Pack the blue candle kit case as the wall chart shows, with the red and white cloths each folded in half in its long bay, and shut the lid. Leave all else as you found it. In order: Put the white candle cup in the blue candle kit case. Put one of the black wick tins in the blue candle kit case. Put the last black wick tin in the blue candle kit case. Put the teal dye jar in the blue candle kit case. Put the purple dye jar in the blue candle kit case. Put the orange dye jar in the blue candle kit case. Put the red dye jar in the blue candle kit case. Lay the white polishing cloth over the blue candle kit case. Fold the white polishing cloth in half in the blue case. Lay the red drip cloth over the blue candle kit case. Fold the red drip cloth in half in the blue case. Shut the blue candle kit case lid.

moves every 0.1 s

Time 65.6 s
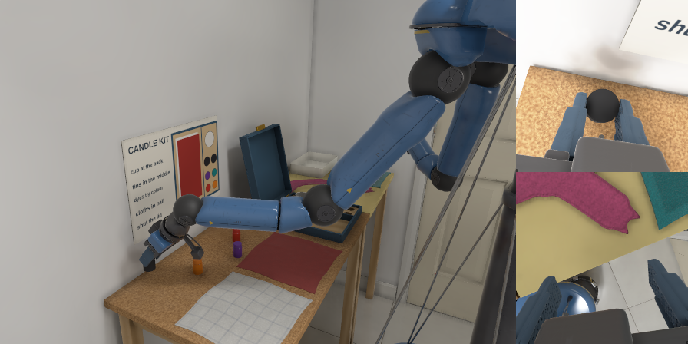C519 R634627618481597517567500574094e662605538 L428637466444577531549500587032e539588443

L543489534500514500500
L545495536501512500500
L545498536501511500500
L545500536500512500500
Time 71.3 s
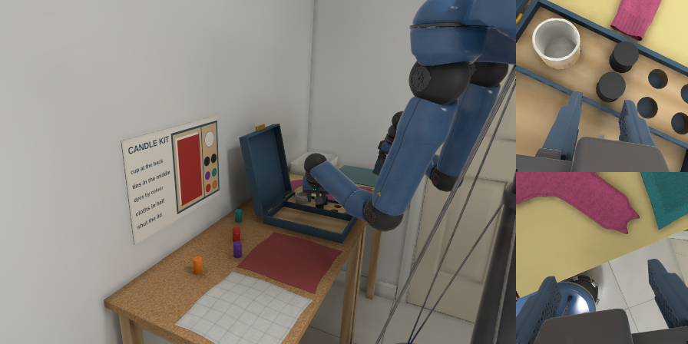C519 R634627618481597517567500575094e662605538 L556639568515580558597499477041e583603463

L458497472498498500500
L455500473498498500500
L455500473498498501500
L455500472498498501500
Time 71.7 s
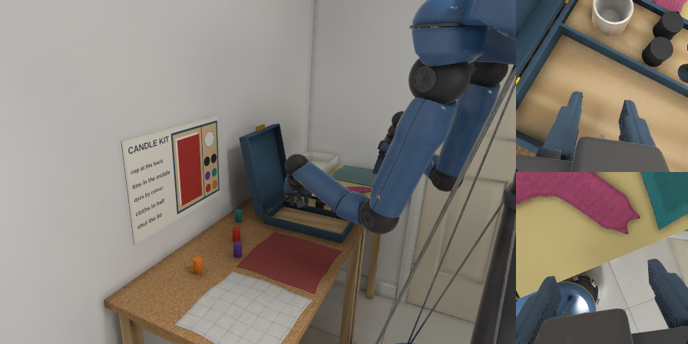C519 R634627618481597517567500575094e662605538 L537638556513582556598499479041e578603461

L455500472498498501500
L455500473498498501500
L454501475497497501500
L452500481497497501500
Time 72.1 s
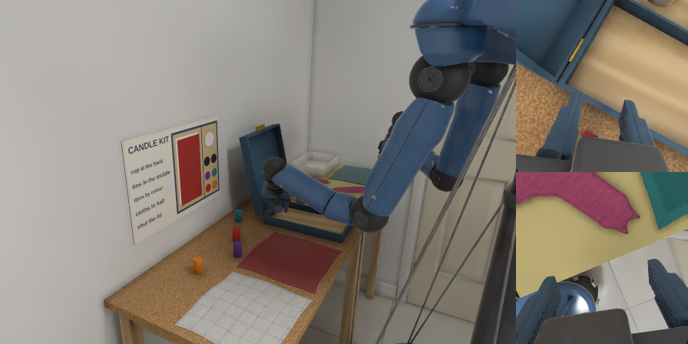C519 R634627618481597517567500575094e662605538 L517638544510583554599499483041e571602461

L450501489497498501505
L449501501498498501500
L451500512498497501500
L456500521498497501500
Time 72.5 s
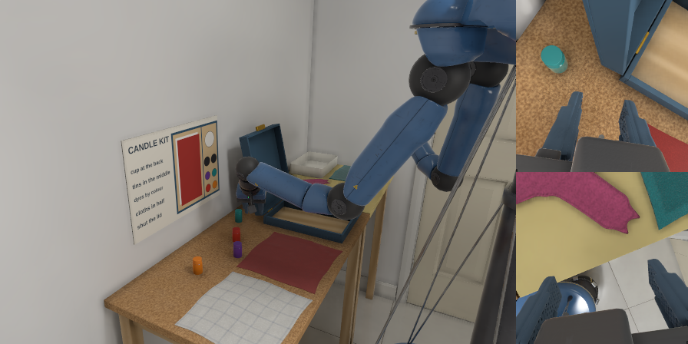C519 R634627618481597517567500575094e662605538 L495639543508585552599499486041e556594467

L462500526498498501500
L473500522498498501500
L484500515
L494500507
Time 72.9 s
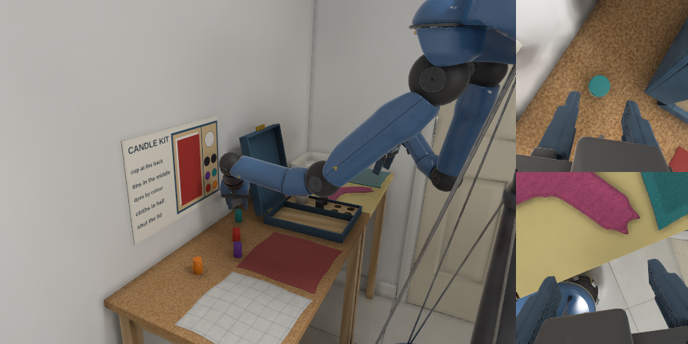C519 R634627618481597517567500575094e662605538 L482639552506587550599500489046e544583476

L499499502
hold
hold
hold
hold
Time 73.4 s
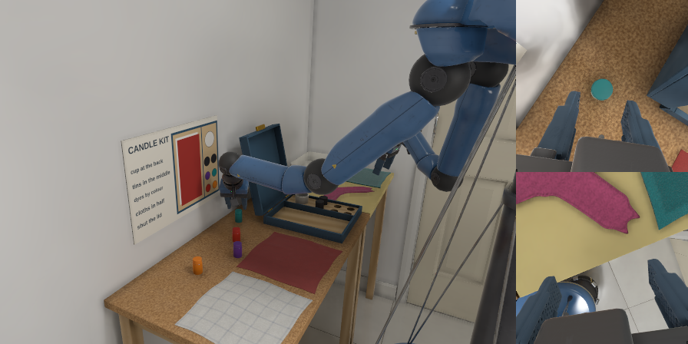C519 R634627618481597517567500575094e662605538 L482639552506587550599500489046e544583477

L501511506
L501521512
L501520512
L501514508500500500474
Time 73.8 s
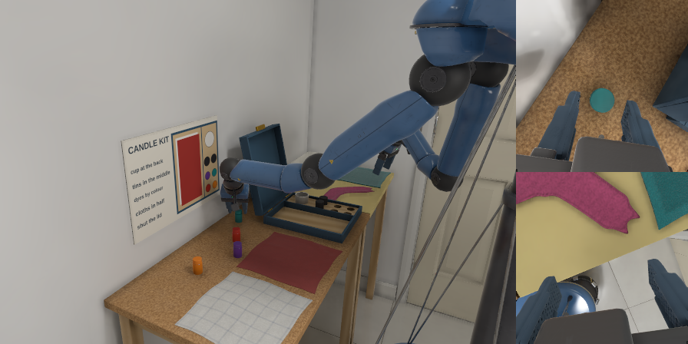C519 R634627618481597517567500574094e662605538 L482646556506587550599500489046e542579480

L501508505
L500503502
L500500500
L500500500
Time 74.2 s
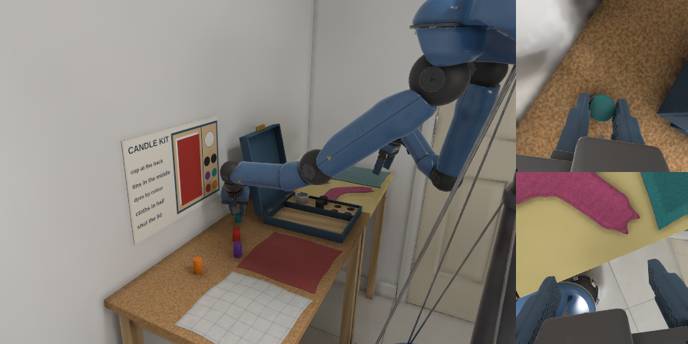C519 R634627618481597517567500575094e662605538 L482648558506587550599500489026e541578481

hold
hold
L501489499
L502478498500500500490
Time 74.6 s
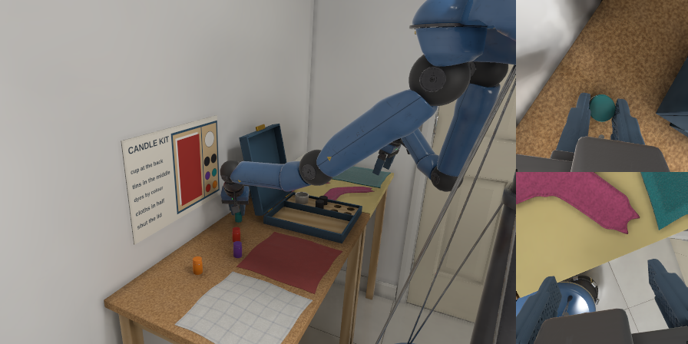C519 R634627618481597517567500575094e662605538 L482647558506587550599500489026e541579481

L505467494500502500500
L511463487500504500500
L521471476500505500500
L531485466500505500500
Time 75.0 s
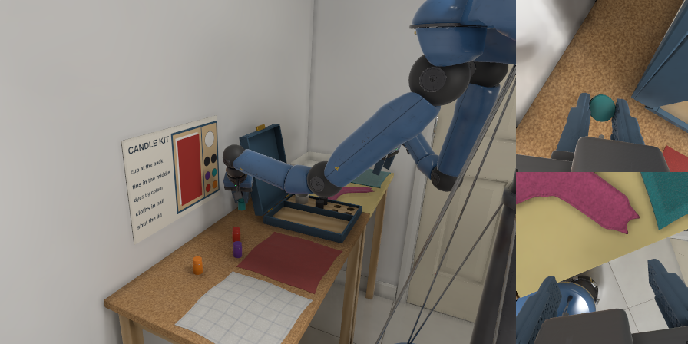C519 R634627618481597517567500575094e662605538 L488633552507587549599501484026e547586475

L537494465500505499500
L542498470500506499500
L547500484500506499500
L551501500500506499500
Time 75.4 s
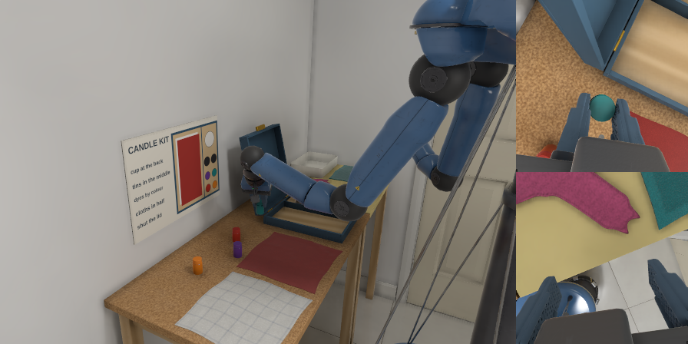C519 R634627618481597517567500575094e662605538 L505631540511587549597500477026e562598465

L551501513500506500500
L549501521500505500500
L547500524500505499500
L545499525500505499500
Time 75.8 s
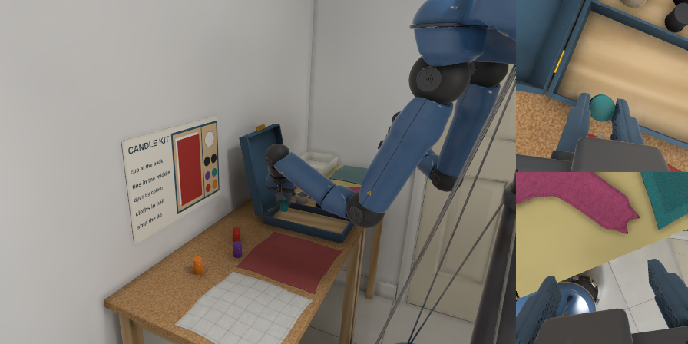C519 R634627618481597517567500574094e662605538 L525632547515587547595500470026e572601464

L545500526500504500500
L545500526501504500500
L545499525501505500500
L545499526500505500500
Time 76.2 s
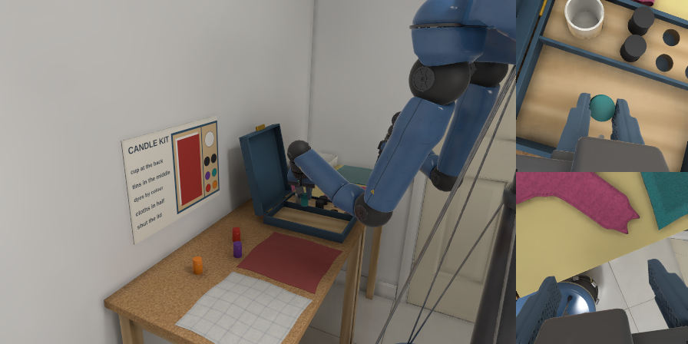C519 R634627618481597517567500575094e662605538 L547632559518587546593501463026e577601467

L545500526500504499500
L545500526500504499500
L545501525500504500500
L544502524501504500500
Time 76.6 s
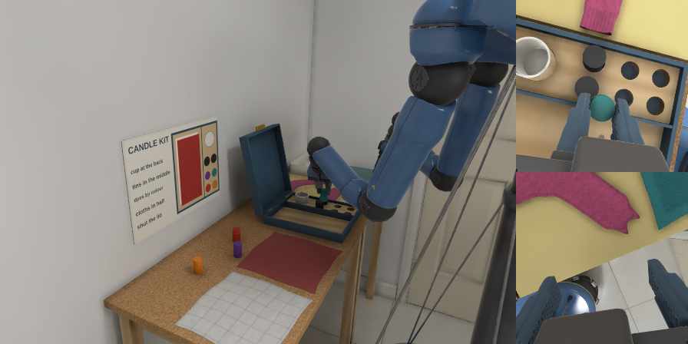C519 R634627618481597517567500574094e662605538 L564632570521587545591500458026e582600472

L539508522501505500500
L532514518500505500500
L520516511
L507514504
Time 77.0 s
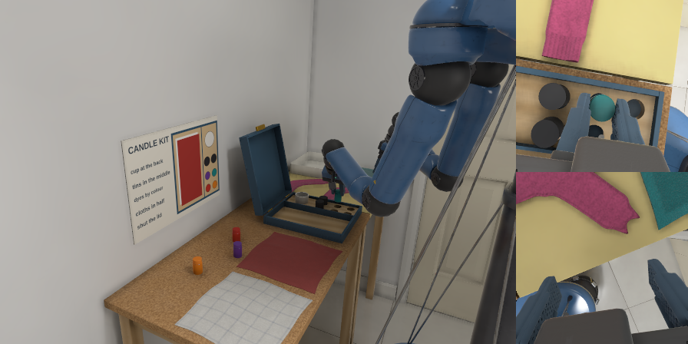C519 R634627618481597517567500574094e662605538 L581637579524587543588500452026e585599477

L501508500
hold
L500500499
hold
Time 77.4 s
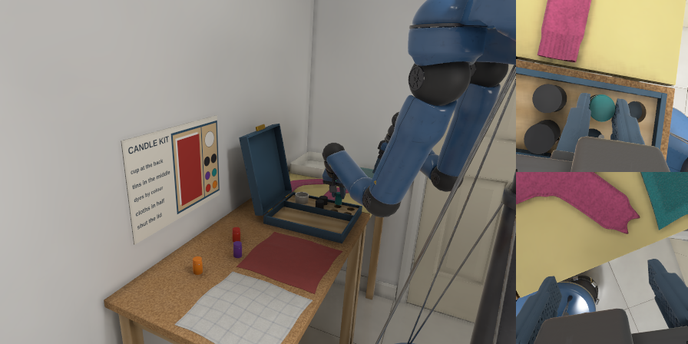C519 R634627618481597517567500575094e662605538 L581640579524587544588500452026e585599476

hold
L499504500
L499509499
L499512499
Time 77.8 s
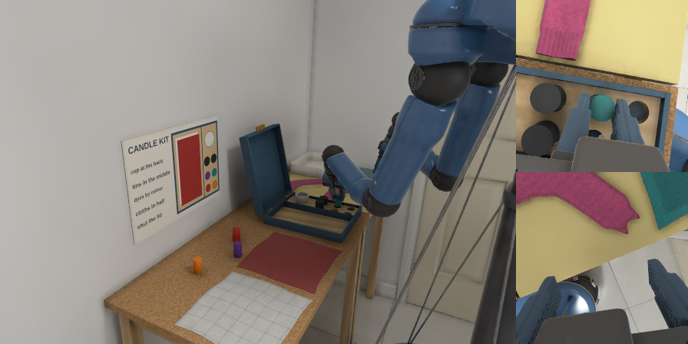C519 R634627618481597517567500575094e662605538 L581642579524587543588500452026e585599476

L499513499
L500510500
L500506500500500500510
L500502500500500500509
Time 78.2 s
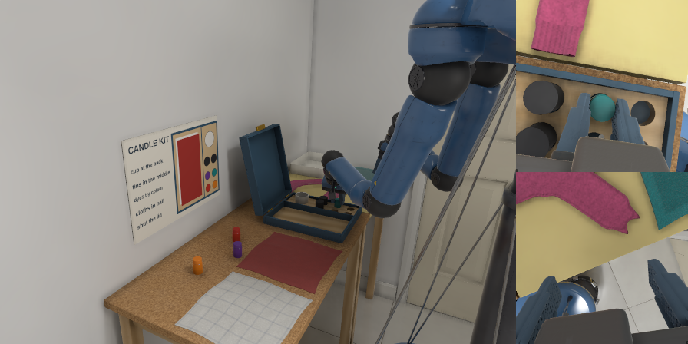C519 R634627618481597517567500575094e662605538 L581646579524587543588500452026e585599476

hold
hold
hold
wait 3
L497490495
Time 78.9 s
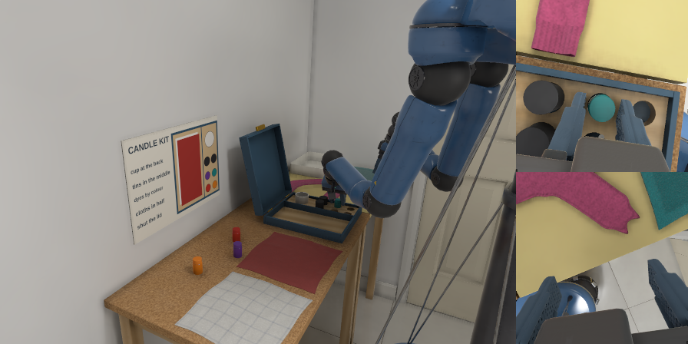C519 R634627618481597517567500575094e662605538 L581646579524587543588500452035e585599476

L492481488
L482478479498499500500
L472480472497498501500
L463486468496498502500
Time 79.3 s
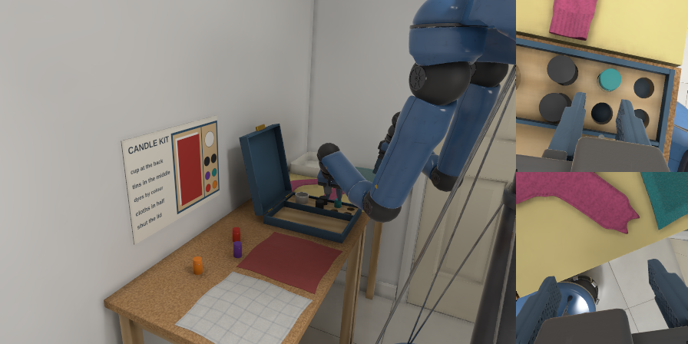C519 R634627618481597517567500575094e662605538 L573638571523588542588500453035e584601471

L458494465496498502500
L456499465496498502500
L456501464496498502500
L457501464496498502500
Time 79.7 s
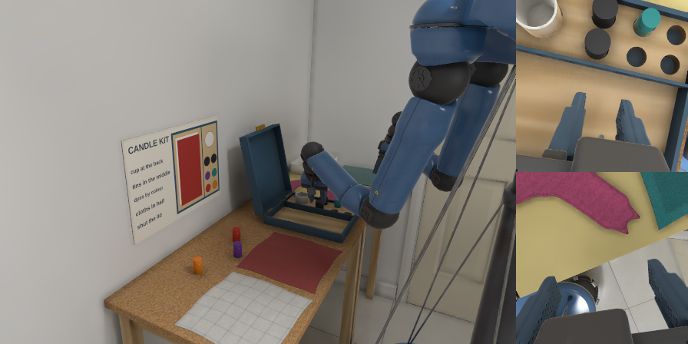C519 R634627618481597517567500575094e662605538 L554636555519591538590500456035e581603465

L457501464495497502500
L456501464495497502500
L456501464495497502500
L456500464495497502500
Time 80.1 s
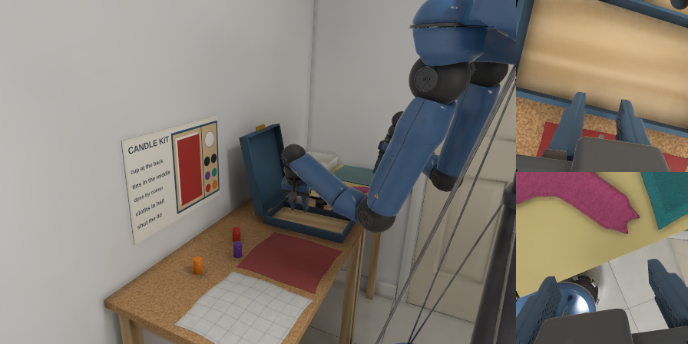C519 R634627618481597517567500575094e662605538 L536636539515593533592499460035e577603461

L456500464496498502500
L456501464496498502500
L456501464495497502500
L457500464495497502500
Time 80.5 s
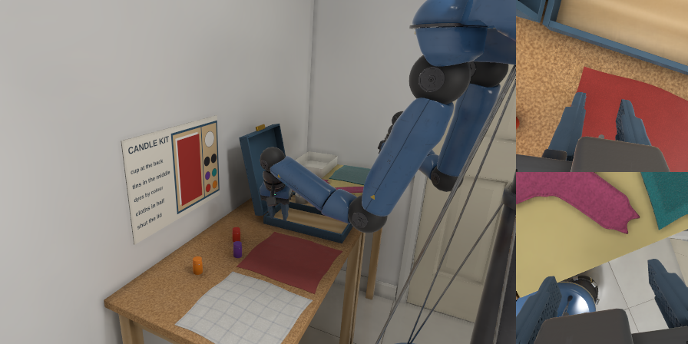C519 R634627618481597517567500575094e662605538 L519637525512595528593499463035e570602460

L457500464495497502500
L457501464496498502500
L457502465496498502512
L459504466496498503500
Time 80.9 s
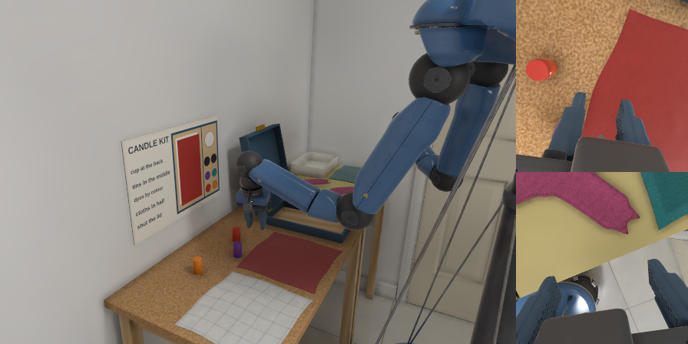C519 R634627618481597517567500575094e662605538 L500637509509597522594499466035e561599458

L461506468496497503500
L472507476496498502500
L484506486497499501500
L492503494
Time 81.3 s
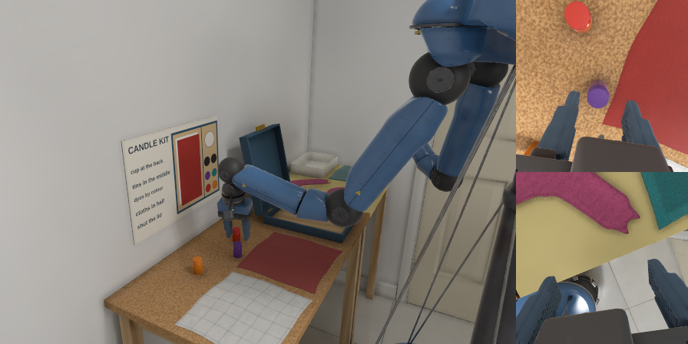C519 R634627618481597517567500575094e662605538 L485640497506598517595499469047e554596457

hold
hold
hold
hold
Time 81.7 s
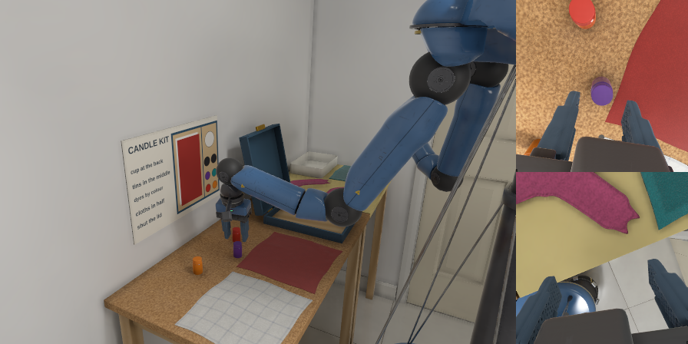C519 R634627618481597517567500575094e662605538 L484640496506598517595500469047e554596457

L501510501
L502520503
L502520503
L501515502500499500473
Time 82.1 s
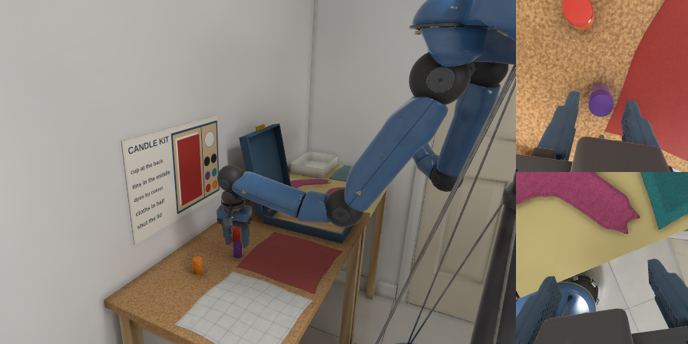C519 R634627618481597517567500575094e662605538 L485647497506598517595500469047e555597457

L500509501
L500505501500500501500
hold
hold
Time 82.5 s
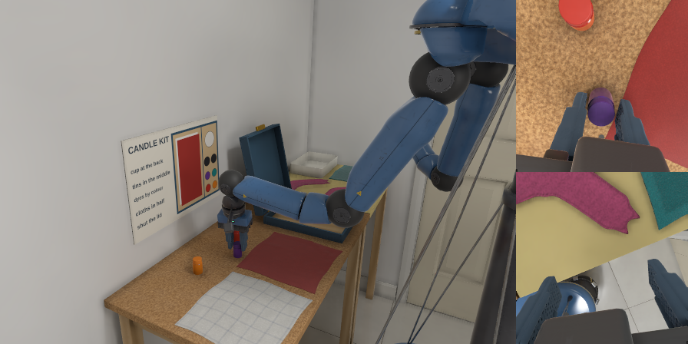C519 R634627618481597517567500575094e662605538 L485650498505599516595500470028e556597457

hold
hold
L502489501
L506480504500500500490
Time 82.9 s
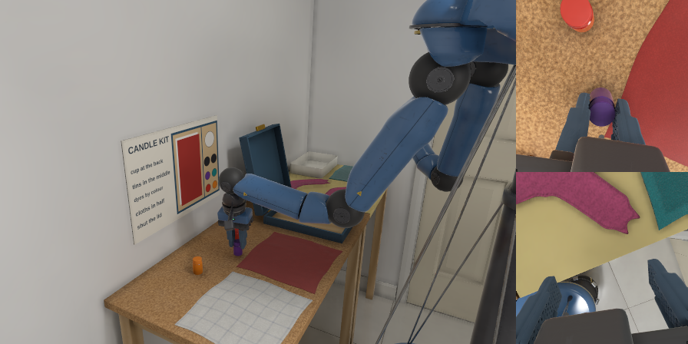C519 R634627618481597517567500575094e662605538 L485648498505598517595500470027e556597457

L518480515500501500500
L531484526500503499500
L538489532500503499500
L540493534500503500500
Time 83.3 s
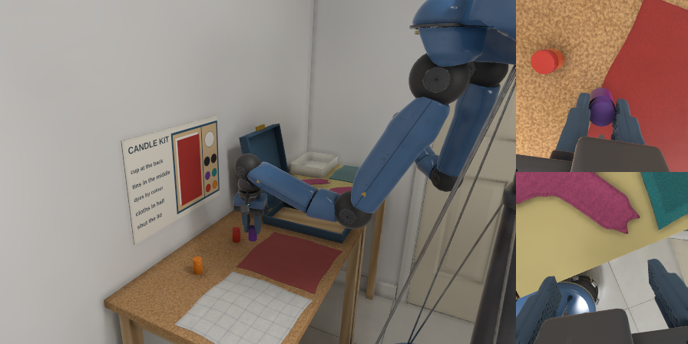C519 R634627618481597517567500574094e662605538 L499640510505599516594500467027e561599459

L540496534500503500500
L540497533
L541497533501502499500
L542496533501503499500
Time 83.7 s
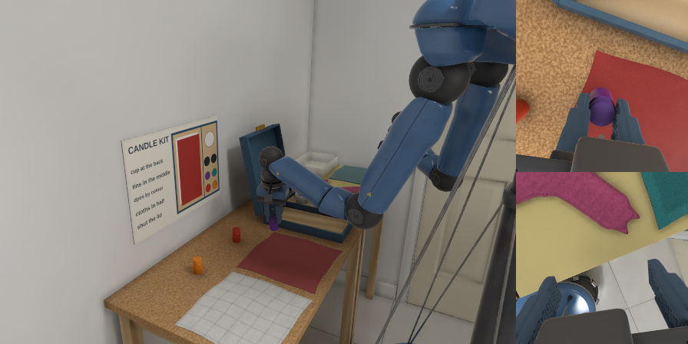C519 R634627618481597517567500575094e662605538 L514639523506599516593500464027e569601462

L542496532500503499500
L542497532500503500500
L542497532500503500500
L542497531500503499500
